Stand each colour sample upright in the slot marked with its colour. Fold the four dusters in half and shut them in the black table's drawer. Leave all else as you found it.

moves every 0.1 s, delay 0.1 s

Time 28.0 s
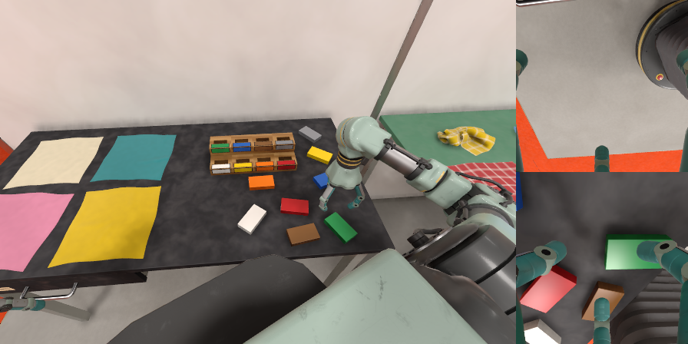C549 R561644346501599487514487402076t500454647i540523647m460523646e612596306 L376625263500600500588500548142t500582647i571459647m429459647e361551195 E472549

R500505490499477499500
R500506490499477499500
R501505491499479499500e499502500
R501504492499481500500e499501500
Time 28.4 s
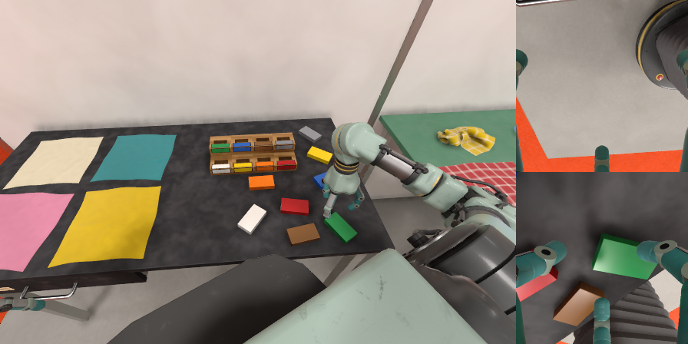C549 R561646343506599487538486409076t500454647i540523647m460523646e611597306 L376625263500600500588500548142t500582647i571459647m429459647e361551195 E472549

R501503494499485500500
R501502495499489500500
hold
R500500497500497500500
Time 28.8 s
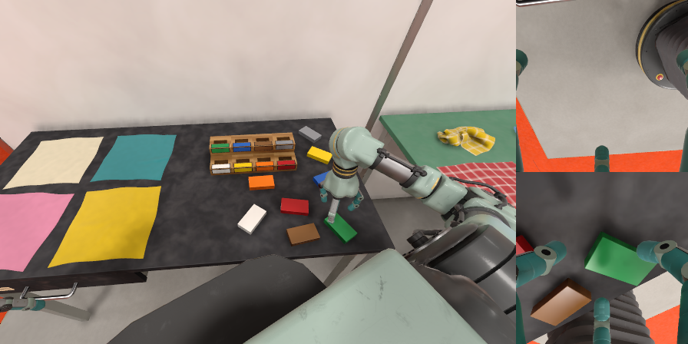C549 R561647341508599487553484417076t500454647i540523647m460523646e611598306 L376625263500600500588500548142t500582647i571459647m429459647e361551195 E472549

hold
hold
hold
Rt500510500
Rt500514502
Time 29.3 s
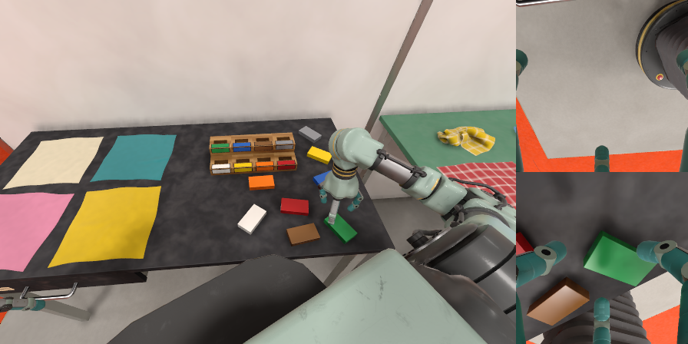C549 R561648341509599487555485418076t500454647i540523647m460523646e611598305 L376625263500600500588500548142t500582647i571459647m429459647e361551195 E472549

Rt500514502
Rt500514500
Rt500515498
Rt500512498
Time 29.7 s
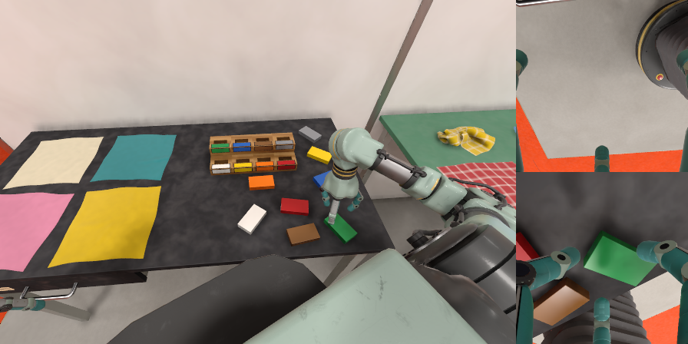C549 R561648341509599487554485418065t500469648i540523647m460523646e611598305 L376625263500600500588500548142t500582647i571459647m429459647e361551195 E472549

hold
hold
hold
R501502499501500501500
R501506498503500502500
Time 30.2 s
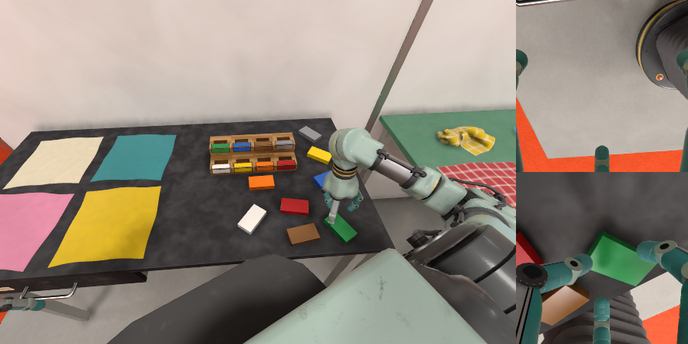C549 R561648341509599487554485418058t500481646i540523647m460523646e611598305 L376625263500600500588500548142t500582647i571459647m429459647e361551195 E472549

R500511497505500503500
R500515496506500504500
R501518497506500504500
R501519497505500503500
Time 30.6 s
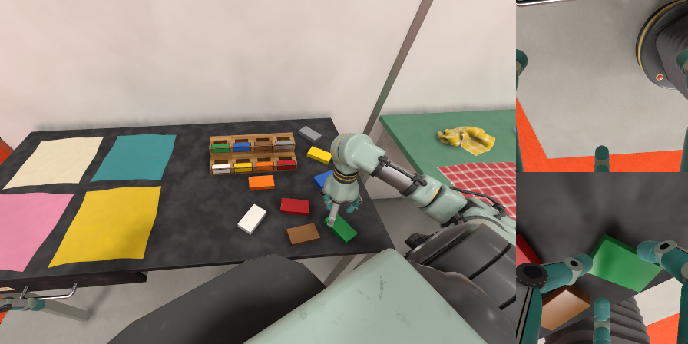C549 R561651340506599491555490417058t500481646i540523647m460523646e611603301 L376625263500600500588500548142t500582647i571459647m429459647e361551195 E472549

R501517498e489525481
R500515498
R500512499
R500509499
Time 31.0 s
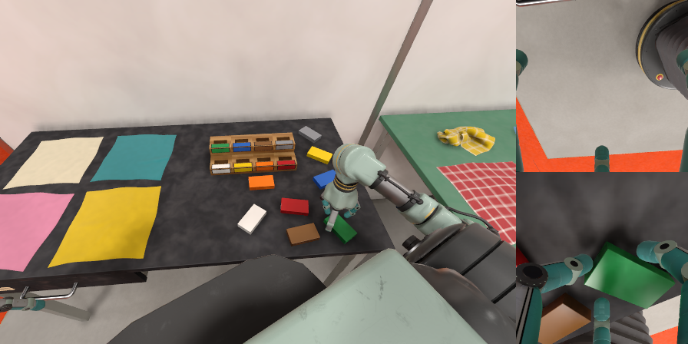C549 R561657340503600495555494417058t500481646i540523647m460523646e608611294 L376625263500600500588500548142t500582647i571459647m429459647e361551195 E472549

hold
hold
R501501499t500499501
hold
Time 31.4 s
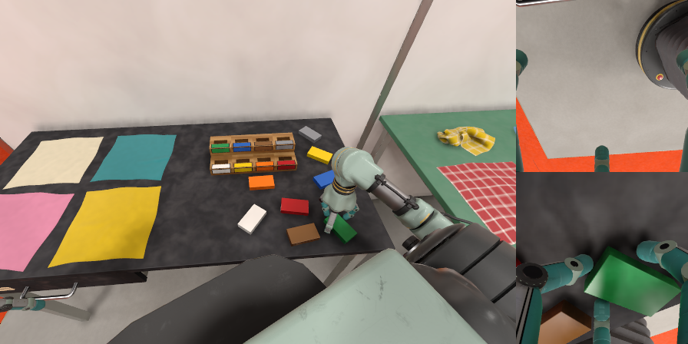C549 R561659340503600496555495417057t500481646i540523647m460523646e607613293 L376625263500600500588500548142t500582647i571459647m429459647e361551195 E472549

Rt500498502
hold
R501500499t500497502
R501499499t500496502
R501499499t500495501
R501499499
Rt500495500
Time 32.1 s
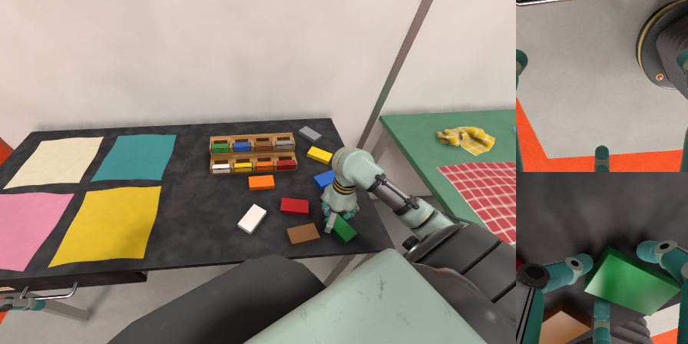C549 R561659340503600496555495417057t500481647i540523647m460523646e607613293 L376625263500600500588500548142t500582647i571459647m429459647e361551195 E472549

Rt500496500
Rt500498499
Rt500502499
Rt500505499i491495500m509495500
Rt500509502i490494501m509495501
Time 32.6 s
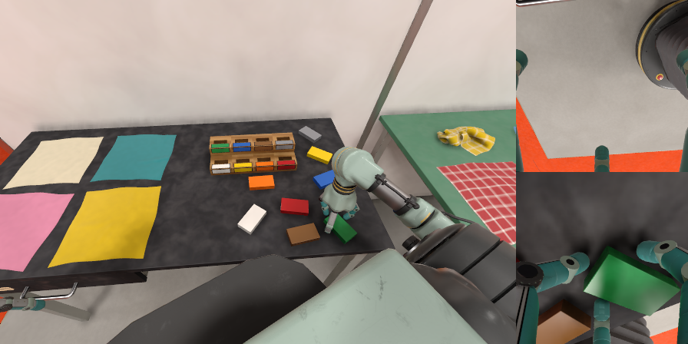C549 R561659340503600496555494417060t500478646i540523647m460523646e607613293 L376625263500600500588500548142t500582647i571459647m429459647e361551195 E472549

Rt500509502i490494501m509495501
Rt500510500i490494500m509495500
Rt500513498i489494499m510495500
Rt500515496i488494499m510495500
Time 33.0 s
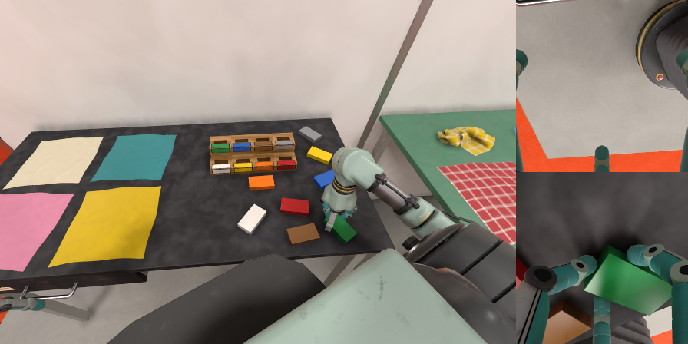C549 R561658340503600496555495417042t500486648i531518648m468518648e607612293 L376625263500600500588500548142t500582647i571459647m429459647e361551195 E472549

Rt500516495m511495499
Rt500516492i489495498m512494498
Rt500512492
Rt500506493
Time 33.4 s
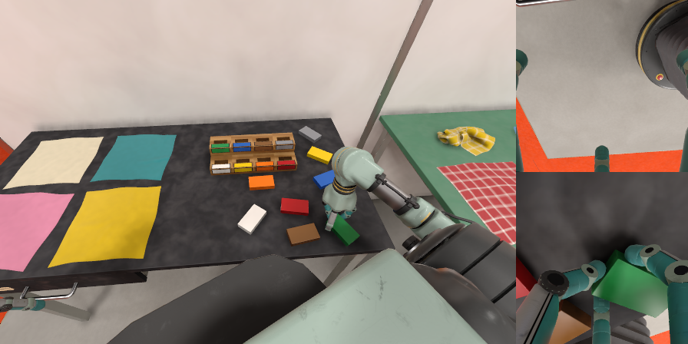C549 R561658340503600495555494417033t500497647i530516649m469517649e607612293 L376625263500600500588500548142t500582647i571459647m429459647e361551195 E472549

Rt500498496
hold
Rt500491505
Rt500490508
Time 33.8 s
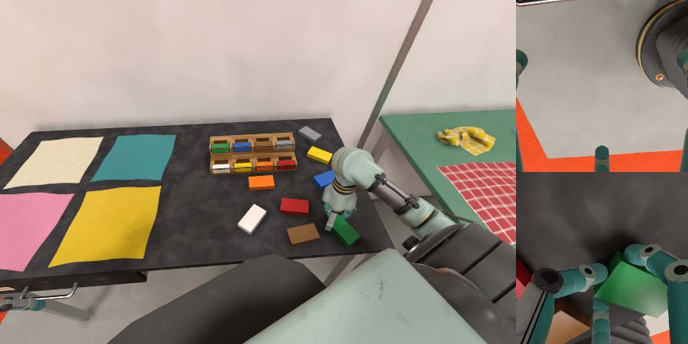C549 R561658340503600495555494417032t500497642i530516649m469516649e607612293 L376625263500600500588500548142t500582647i571459647m429459647e361551195 E472549

Rt500497504m511497498
R500498500m511498498
R500495500t500503498i489498498m511499498
R500491500t500501499
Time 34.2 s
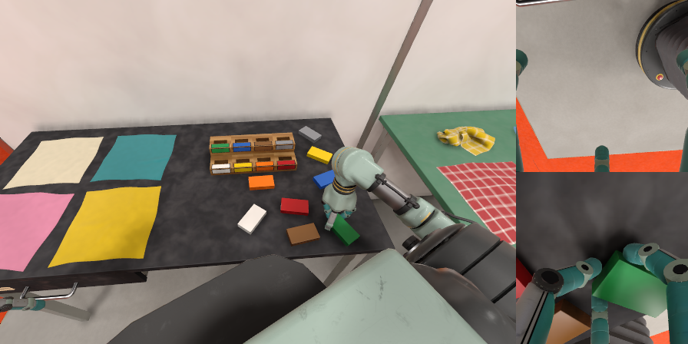C549 R561658340503600495555494417035t500491648i530514649m469515649e607612293 L376625263500600500588500548142t500582647i571459647m429459647e361551195 E472549

R501486499
R501484499
R501484499
R501486499
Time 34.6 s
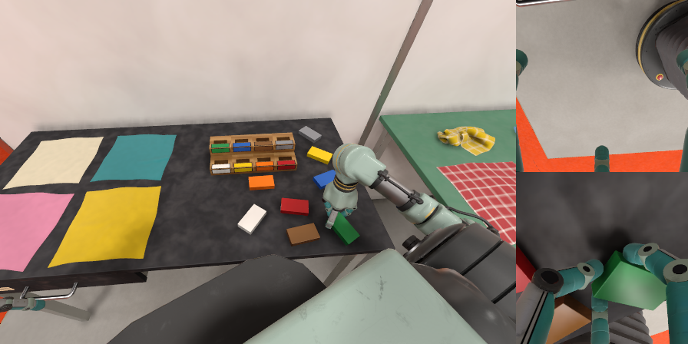C549 R561655340503600496555495417034t500492647i530514649m469515649e609609295 L376625263500600500588500548142t500582647i571459647m429459647e361551195 E472549

R500488499
hold
R500495499
hold
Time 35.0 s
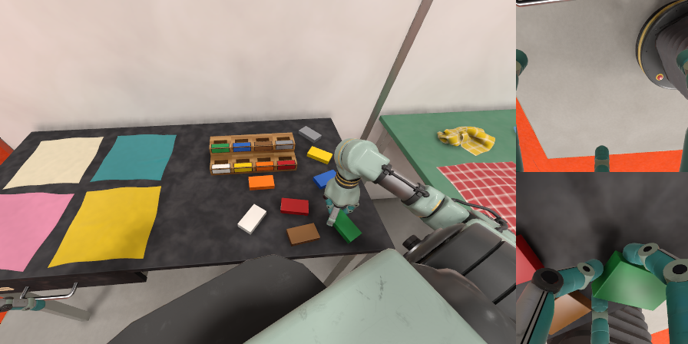C549 R561651340503600496555495417034t500492647i530514649m469515649e611605297 L376625263500600500588500548142t500582647i571459647m429459647e361551195 E472549

R501498499
hold
hold
Rt500503498
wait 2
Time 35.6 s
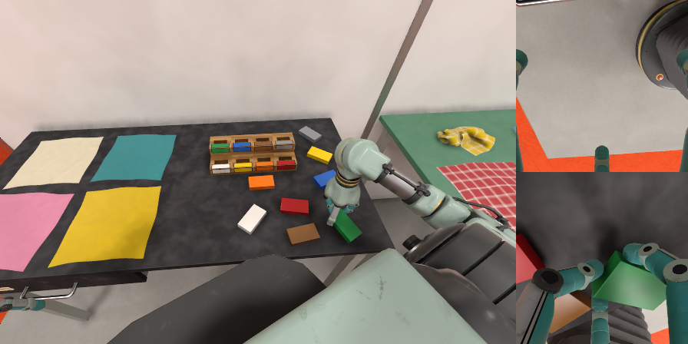C549 R561651340503600496555495417033t500494646i530514649m469515649e611605297 L376625263500600500588500548142t500582647i571459647m429459647e361551195 E472549

hold
hold
Rt500502499
hold
hold
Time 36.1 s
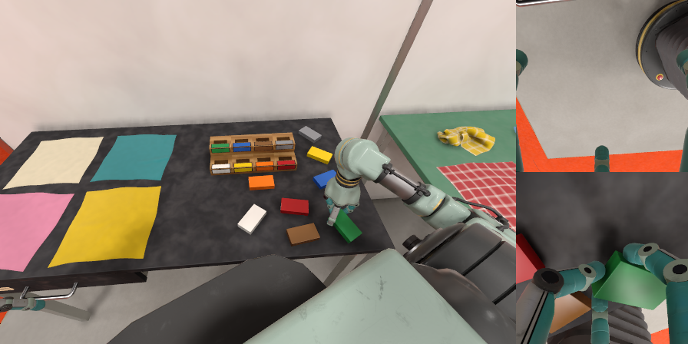C549 R561651340503600496555495417032t500495645i530514649m469515649e611605297 L376625263500600500588500548142t500582647i571459647m429459647e361551195 E472549

hold
R498490501501501500500e500497505
R494480504503501501500
R485469511506502502500
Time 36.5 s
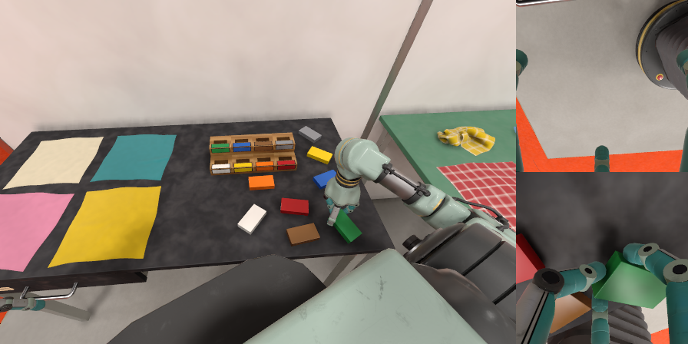C549 R561651340503600496555495417032t500496645i530514649m469515649e611605297 L376625263500600500588500548142t500582647i571459647m429459647e361551195 E472549

R476462517510503504500
R469459522513504505500
R466457524514505505500e485489532
R465458525515505505500
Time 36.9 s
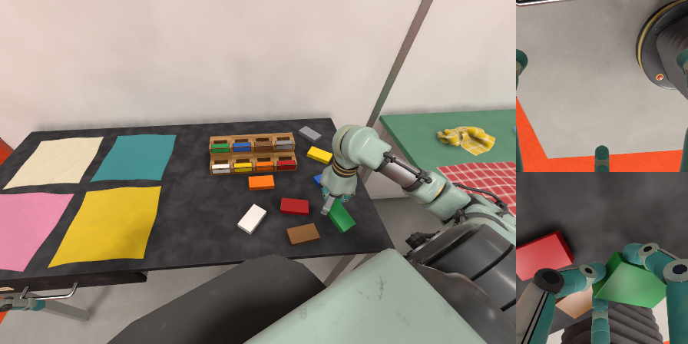C549 R554640345500600505552504415032t500496645i531514649m469515649e611600304 L376625263500600500588500548142t500582647i571459647m429459647e361551195 E472549

R464459526515505505500
R462462526516505506500
R461465528516505506500
R458471529517505507500
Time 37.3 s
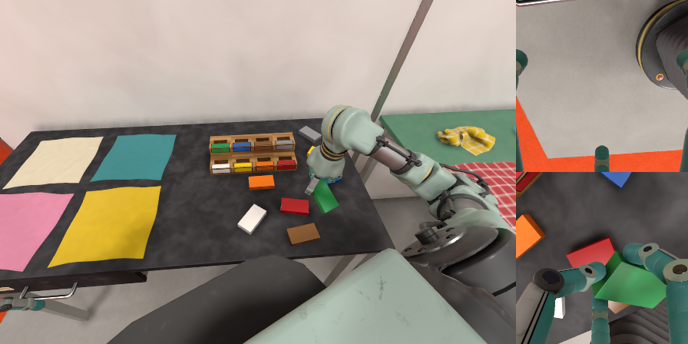C549 R542627354496597522547521414032t500496645i531514649m469515649e604596315 L376625263500600500588500548142t500582647i571459647m429459647e361551195 E472549

R456478531518506507500e461512523
R455484532519506507500
R454487533520506507500
R454488533520506507500
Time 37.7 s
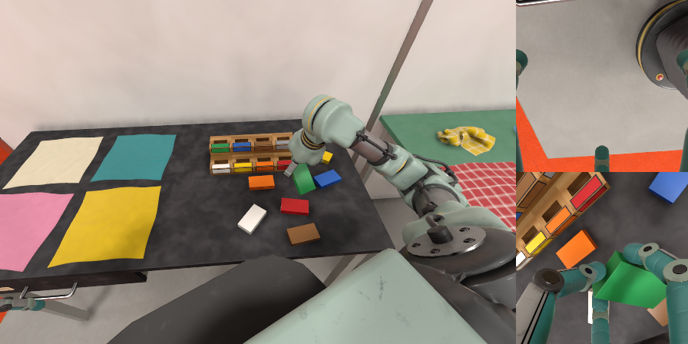C549 R528619365491591541539541418032t500496645i531514649m469515649e593599323 L376625263500600500588500548142t500582647i571459647m429459647e361551195 E472549

R454489533520506507500e441536502
R454489532519506507500e442533499
R454491532519506507500
R454493532520506507500
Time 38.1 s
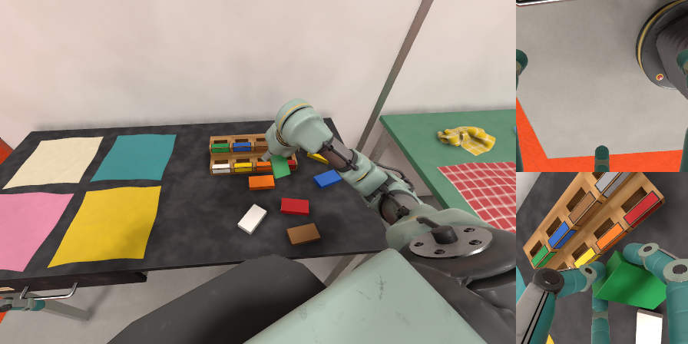C549 R513615377488579560530561426032t500496645i531514649m469515649e575609325 L376625262500600500588500548142t500582647i571459647m429459647e361551195 E472549

R454496533520506507500e459515498
R455498533520506507500
R455500534520506507500
R454501534520506506500
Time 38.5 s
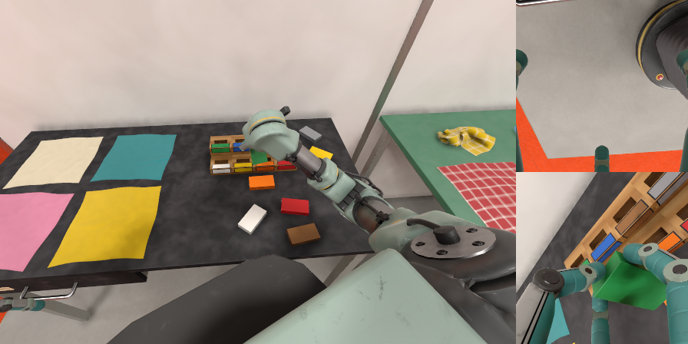C549 R498614388487563576520577439032t500496645i531514649m469515649e561614324 L376625262500600500588500548142t500582647i571459647m429459647e361551195 E472549

R454501534520506506500
R454503534520505507500
R455504533520505507500
R459506531518505506500
